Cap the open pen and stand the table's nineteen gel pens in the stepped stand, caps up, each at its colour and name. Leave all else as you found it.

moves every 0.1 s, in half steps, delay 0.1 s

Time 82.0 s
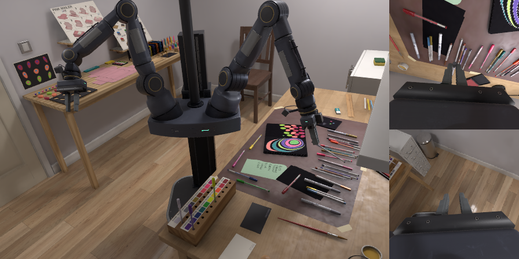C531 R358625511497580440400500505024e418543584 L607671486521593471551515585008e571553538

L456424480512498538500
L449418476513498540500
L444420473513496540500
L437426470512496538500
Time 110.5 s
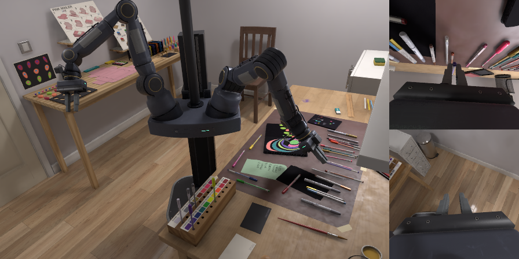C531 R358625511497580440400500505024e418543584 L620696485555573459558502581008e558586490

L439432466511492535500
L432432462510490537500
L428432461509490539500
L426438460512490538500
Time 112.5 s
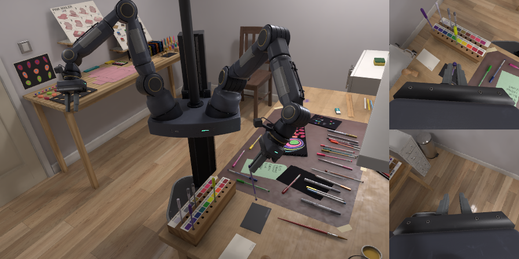C531 R358625511497580440400500505024e418543584 L530659434439579493506513599008e564569506

L405494449509490539500
L405500449509490539500
L405506449510490537500
L412512452509490534500
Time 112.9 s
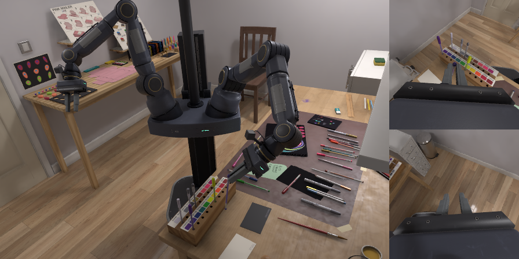C531 R358625511497580440400500505024e418543584 L510658423420560494497507600008e562581495

L423516458507492531500
L445514472505494521500
L463512481503496513500
L480504490
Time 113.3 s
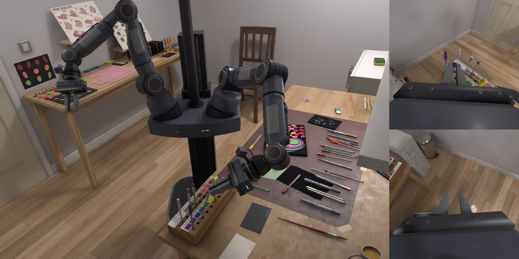C531 R358625511497580440400500505024e418543584 L496662415411544493492500600008e559595487

L489504494
hold
L499500502
hold
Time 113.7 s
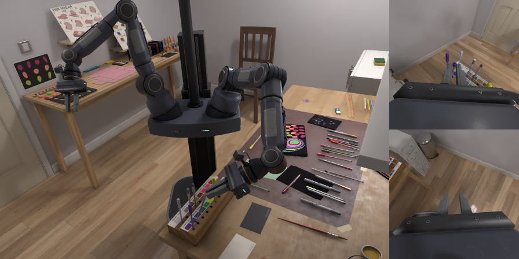C531 R358625511497580440400500505024e419543584 L494662414410543492491500600008e558597485

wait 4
L500500504
hold
L501498503
hold
hold
hold
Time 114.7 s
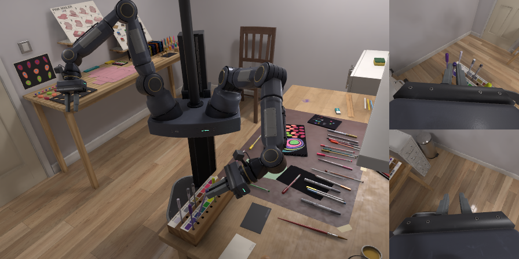C531 R358625511498580440400500505024e418543584 L494663414410543492491500600008e558597485

L504504500
L509510500501500503500
L511512501
L508508502500498500500
L504504502499498497500
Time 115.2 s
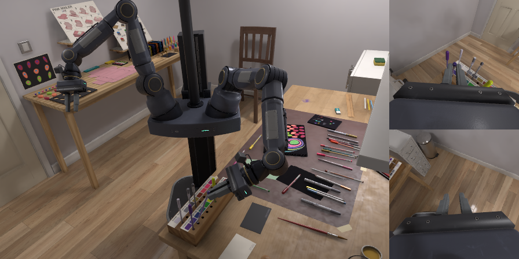C531 R358625511498580440400500505024e418543584 L495664414410542492491499600008e558599485

L497504501500500496500
L487500500500500487500
L478500500502500479500
L470498501503500472500
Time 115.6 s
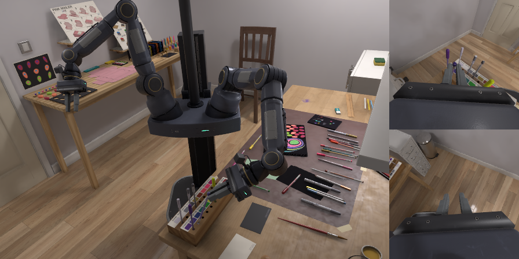C531 R358625511497580440400500505024e418543584 L494666414412546492490500600008e557598485

L467504499503500468500
L467508499503500468500
L471512499502500474500
L482518500500500482500
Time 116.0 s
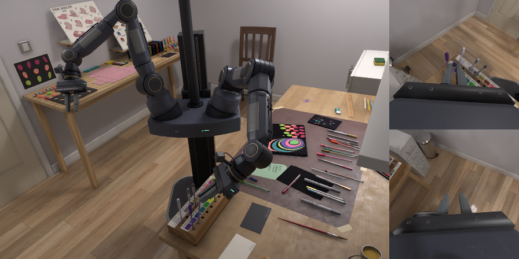C531 R358625511497580440400500505024e419543584 L488666413424564493490499600008e546591485

L490520502501500489500
L496514503
L499506502
hold
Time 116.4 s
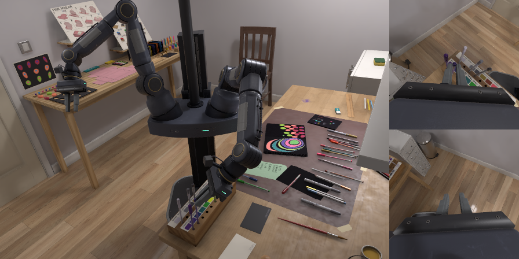C531 R358625511498580440400500505024e419543584 L485670413430571494490499600008e541591484

L501500503
hold
hold
L502500501500500500512
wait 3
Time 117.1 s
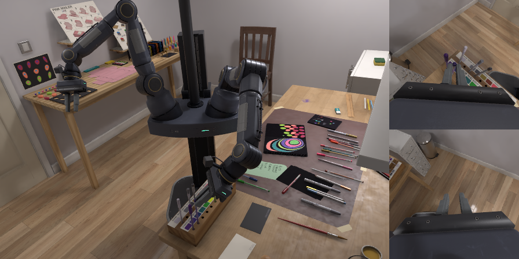C531 R358625511498580440400500505024e418543584 L485670413430571494490499600012e541591484

hold
hold
L512488504500498500500
L534474508504494497500
L556466513511486497500
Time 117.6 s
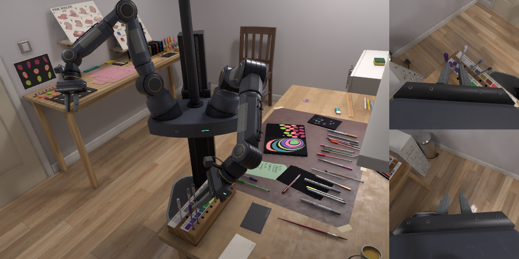C531 R358625511498580440400500505024e418543584 L485671413430571494490499600020e541591484

L571466519515476497500e520454526
L578476524519470494500e520452531
L582484529522468493500e523456530
L585494532522468493500
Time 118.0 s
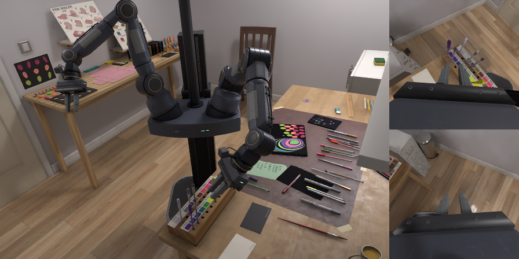C531 R358625511498580440400500505024e419543584 L497664416433573490477492597020e546581490

L584500534522468493500
L580504537522468493500
L582504538523468494500
L583504536522468493500
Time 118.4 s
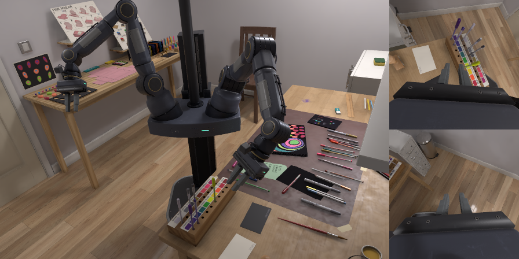C531 R358625511498580440400500505024e418542584 L514664422439578487455479587020e551574496

L581506535522468493500
L581506535522468493500
L583504536522468493500
L581504535522468493500e504488513
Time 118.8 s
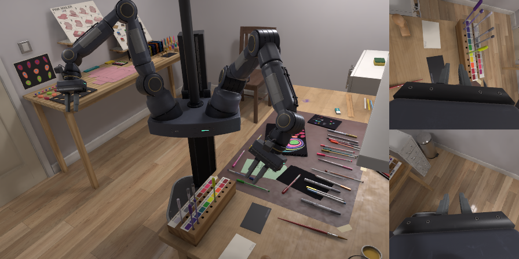C531 R358625511498580440400500505024e418542584 L533665430447584486433468567020e555570501

L580504537522468493500
L578504536522468493500
L581504535522468493500
L579504534521468495500
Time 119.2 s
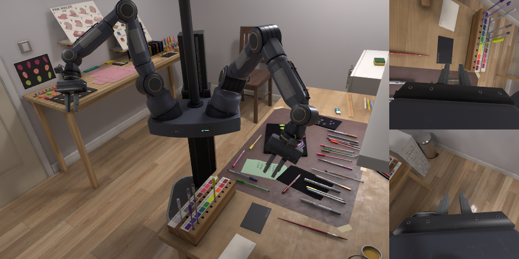C531 R358625511498580440400500505024e418543584 L548666436453587488419463547020e556567504

L581504535522466493500
L581504535522466493500
L581504535522468493500
L579504534522468493500
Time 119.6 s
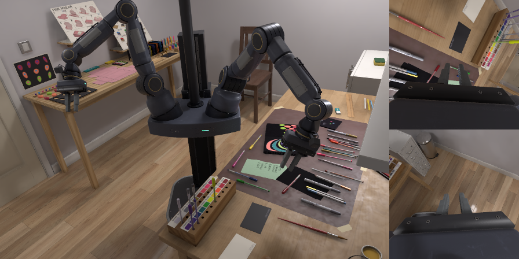C531 R358625511497580440400500505024e418543584 L565667443460591491410462520020e559567505

L579506534522468493500e508516488
L579506534522468493500e510520485
L577508533522468493500e515524485
L580512532522468493500e519528485
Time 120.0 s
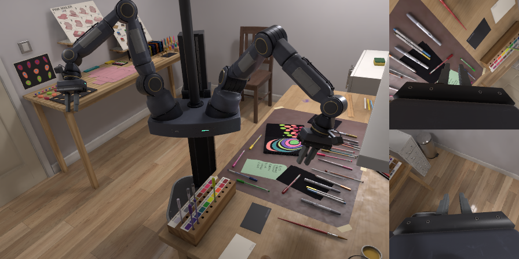C531 R358625511497580440400500505024e418543584 L581668450465594497407465493020e561570503

L577516531519470494500e523534482
L576518532522468493500
L577522533522466493500
L577526531522468493500
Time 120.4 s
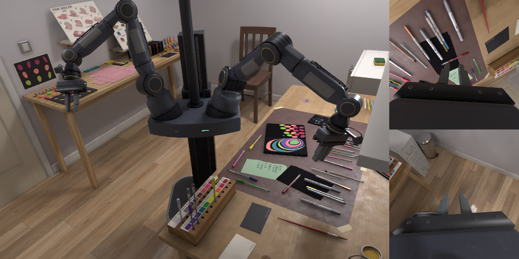C531 R358625511497580440400500505024e418543584 L600672458470595505411474463020e566577500

L577530531522468493500
L573532529522468493500
L570536530520468492500
L569538529520468492500
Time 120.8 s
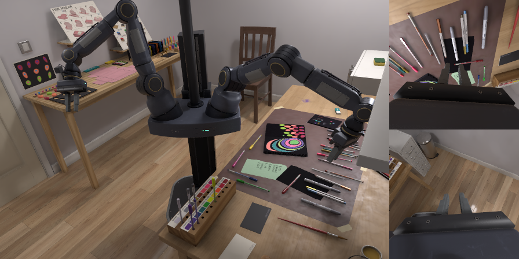C531 R358625511497580440400500505024e418543584 L614677463472595512420484442020e574588497

L561538525519470494500
L553534520513476496500
L541528517508486497500
L528518512504494497500
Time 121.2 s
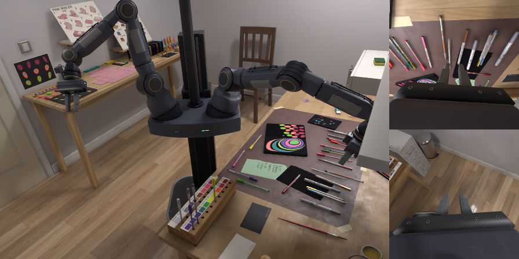C531 R359625511497580440400500505024e418543584 L629686469473594520436498423020e583603496

hold
L501500503
L499498502500500500500
R499500502
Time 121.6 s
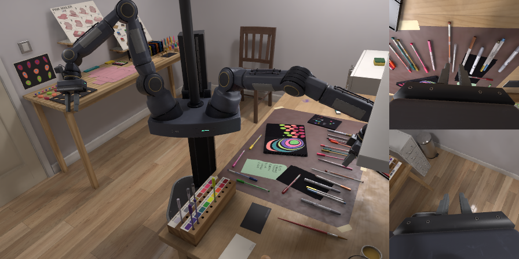C531 R358625511497580440400500505024e418543584 L632689470473594521438500422020e586608497

hold
hold
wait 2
L497496501
hold
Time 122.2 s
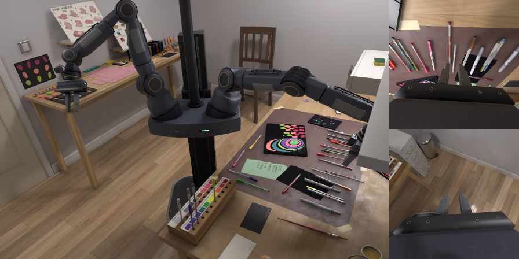C531 R359625511497580440400500505024e418543584 L632689470473594521438500422020e586608497

hold
hold
L488506510497500496494
L476516519495500493500
L463522528494500490500
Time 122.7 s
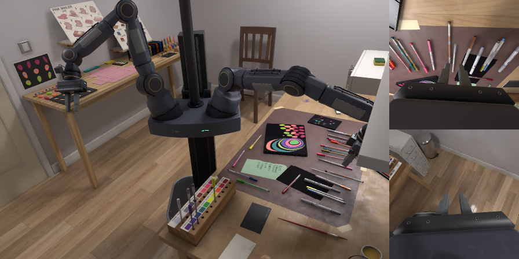C531 R359625511497580440400500505024e418543584 L632689470474594521438500422020e584606497

L458526533492498489500e452444489
L451530538489498487500
L449534541489500486500
L449536541491500486500
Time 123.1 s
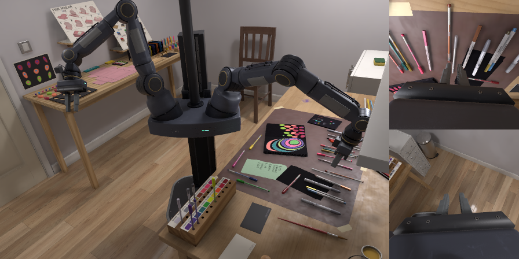C531 R359625511497580440400500505024e418543584 L623695477481597514439500421014e575594495

L454536537491500486500
L469538525492498489500
L485538512495498493500
L495534506497500496500
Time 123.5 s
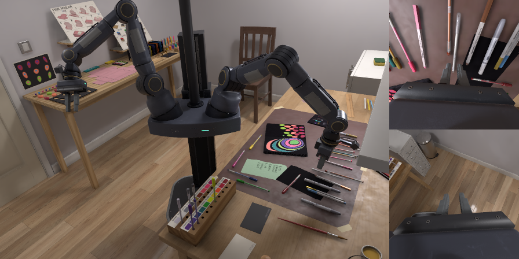C531 R358625511497580440400500505024e418543584 L614702483489599509439500421014e570587495

L498524504
L501514503
hold
hold
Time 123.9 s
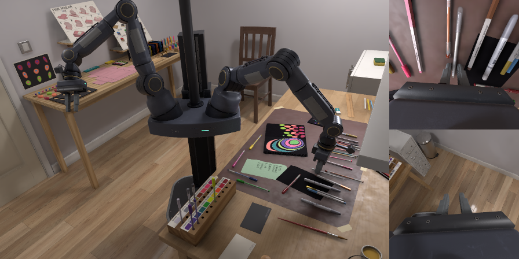C531 R358625511497580440400500505024e418543584 L614709484492599507439501421014e571590494

L499498502500500500486
hold
L499498502
hold
hold
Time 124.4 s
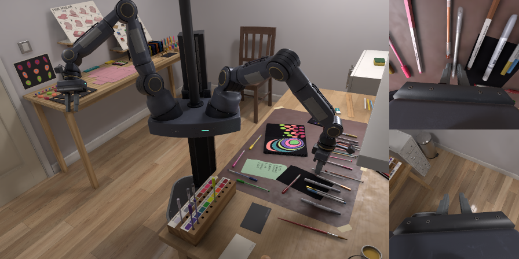C531 R358625511497580440400500505024e418543584 L614709484492599507439501421014e571590494

hold
L499496502
L499488502
L499478502
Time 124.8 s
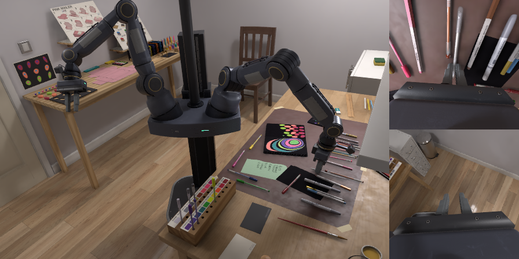C531 R358625511497580440400500505024e418543584 L613708484492599507439501421007e571590494

L499462502
L499452502
L502464501
hold
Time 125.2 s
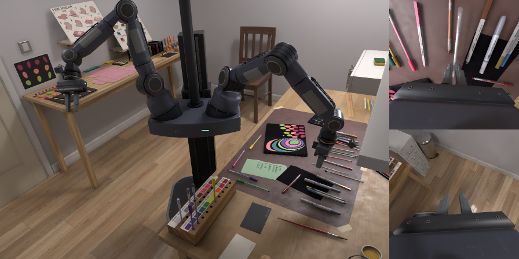C531 R358625511497580440400500505024e418543584 L613701484492599507439501421007e569585496

hold
L499500502
L499498502500498500500
L492496503500490500500
L484494501498482499500
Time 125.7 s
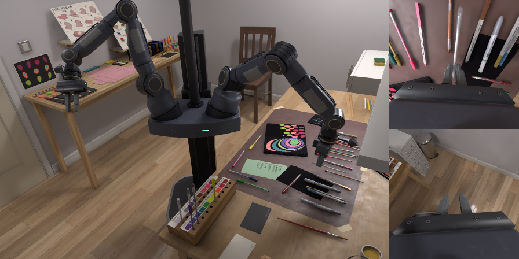C531 R358625511497580440400500505024e418543584 L613700484492599507439501421007e569584497

L478492500498474499500e480492494
L473492500500470500500
L469494500500466500500
L467494499500464500500
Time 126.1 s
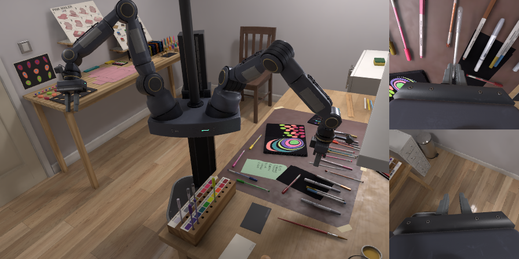C531 R358625511497580440400500505024e418542584 L609699484491599505454501411007e565582496

L466494500499460502500
L467494499499460502500
L467494499500460500500
L467496499500462500500
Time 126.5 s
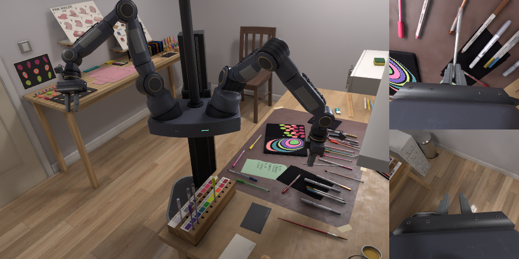C531 R358625511497580440400500505024e418542584 L603698484490599503477500403007e561579495

L465498498500462500500
L466498500500460500500
L466498500500462500500
L465500498500460500500
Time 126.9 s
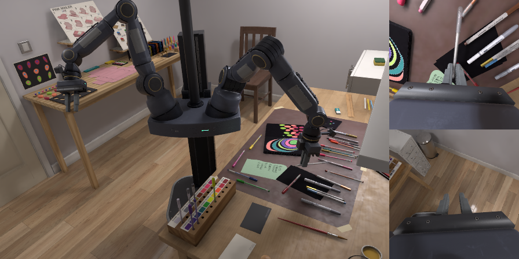C531 R358625511497580440400500505024e418542584 L595698483490599500508500400007e556577495

L467500499500460500500e470496493
L469500500500460500500e469496495
L469500500500462500500e472494497
L467500499500462500500e473494500
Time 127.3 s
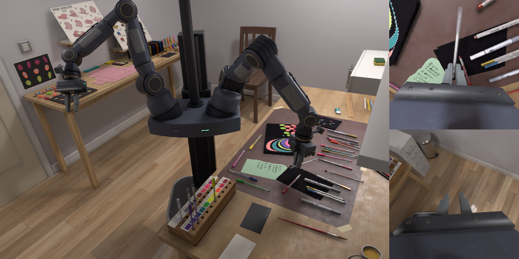C531 R358625511497580440400500505024e418542584 L588698482490599497536500407007e550576494

L467502499500460500500e474496498
L469506500500462500500e475500496
L471510499498462499500e476502494
L475514501500464500500
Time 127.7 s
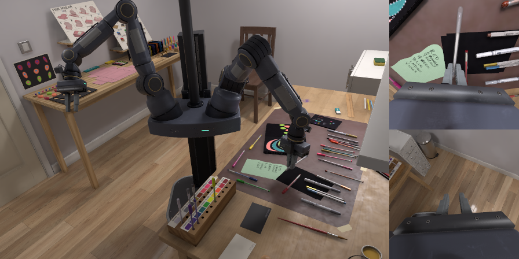C531 R358625511497580440400500505024e418542584 L582699482492599494561500421007e544575494

L479516501499468502500
L486518502499472502500
L490522502500480500500
L490528502500488500500
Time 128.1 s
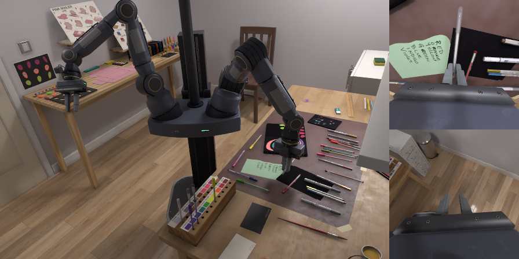C531 R358625511497580440400500505024e418543584 L577702481493599492578500437007e542577492

L493528501
L497524501
L500514500
hold
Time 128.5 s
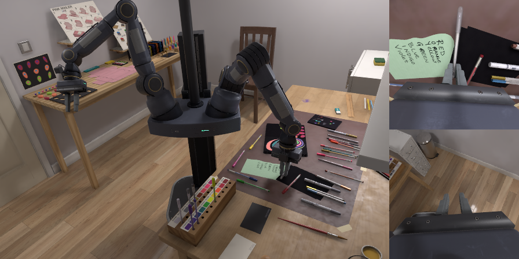C531 R358625511498580440400500505024e418543584 L576707481493599492581501442007e543580490

hold
L501498503
L501498503500500500513
hold
hold
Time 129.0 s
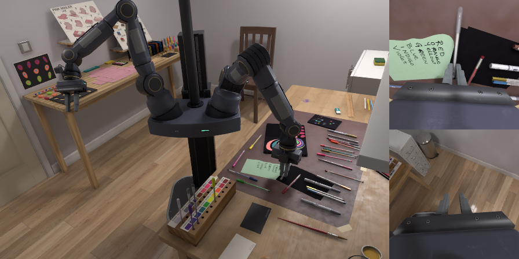C531 R358625511497580440400500505024e418543584 L576709481493599492581501441007e544581490

hold
L501496503498500499500
L503480504491500504500
L505464507486500511500
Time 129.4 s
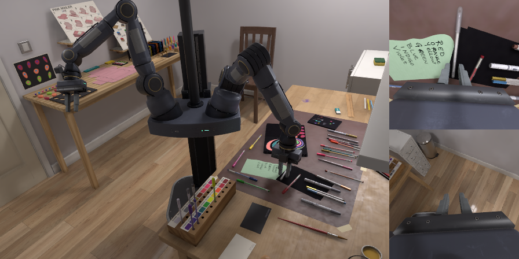C531 R358625511497580440400500505024e418543584 L576708481493599491581500441020e544581490

L515464523478500516500
L524472537473500522500e593478546
L533480544470500523500
L534486547467500524500
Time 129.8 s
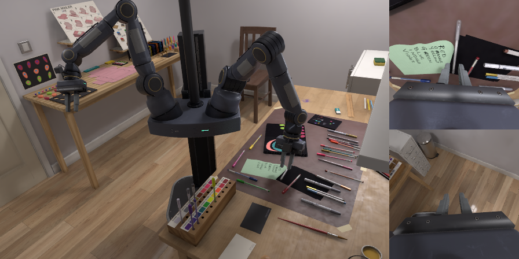C531 R358625511498580440400500505024e418543584 L580701487481595475581501442020e558574498

L535488550466500523500
L533488549468500522500
L534490547469500520500
L530492542472500519500
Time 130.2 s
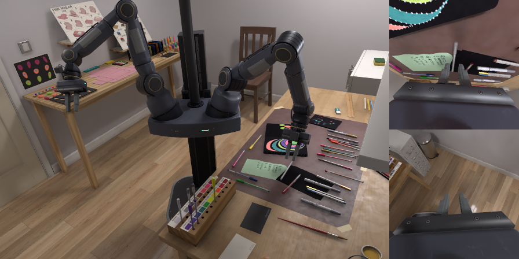C531 R358625511498580440400500505024e418543584 L587699496467582454581500441020e578578507

L523494534478500516500
L515494523485500512500
L506496514
hold
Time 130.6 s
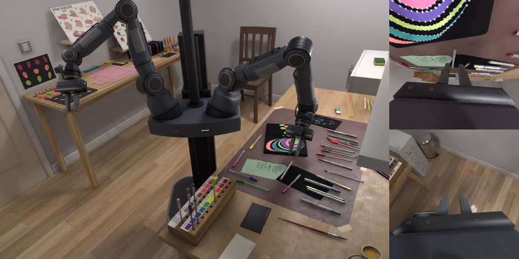C531 R359625511498580440400500505024e418542584 L591698502460572443581499442020e590585513

hold
L500500500500500500500
L500498500500502500500
L496498498500510500500
L494496495500522500500
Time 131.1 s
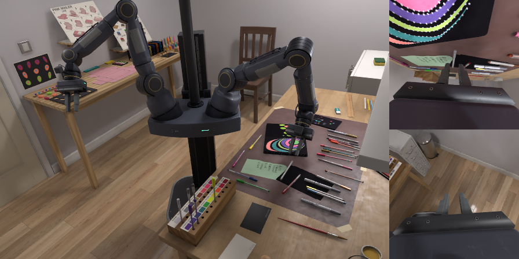C531 R359625511497580440400500505024e418542584 L591698503459571443581500441020e591586514

L492496494500532500500
L490496493500536500500
L488496492500538500500e485510477
L488494492500540500500
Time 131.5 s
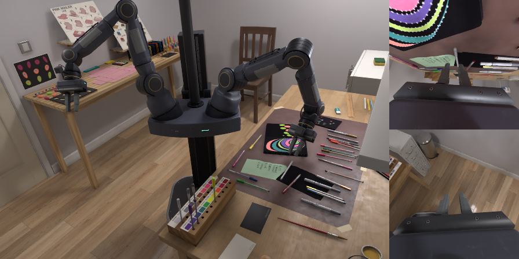C531 R359625511497580440400500505024e418542584 L590697501448571452567500426020e589586511

L488494492500540500500
L488494492500538500500
L488496492500540500500
L489496490500540500500
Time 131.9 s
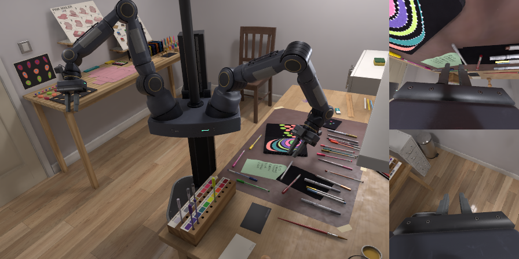C531 R358625511497580440400500505024e418542584 L588696499437571469544500410020e586588507

L489496490500540500500
L488494492499540502500
L488496492500540500500
L490496493500540500500e477512475
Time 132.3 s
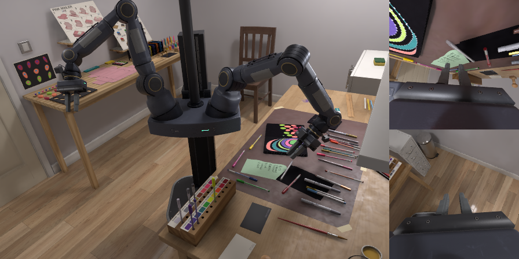C531 R358625511497580440400500505024e418542584 L586696497430571489516500401020e583589502

L489496490500540500500e475512474
L490496493500538500500e475510478
L490496493500538500500
L490496493500540500500
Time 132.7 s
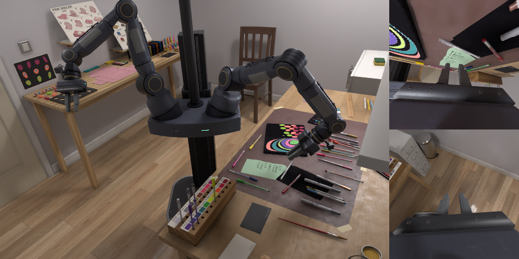C531 R358625511497580440400500505024e418542584 L584695495430571509487500401020e578591498

L491496491500540500500
L491496491500540500500
L491496491499540502500
L491496491500540500500
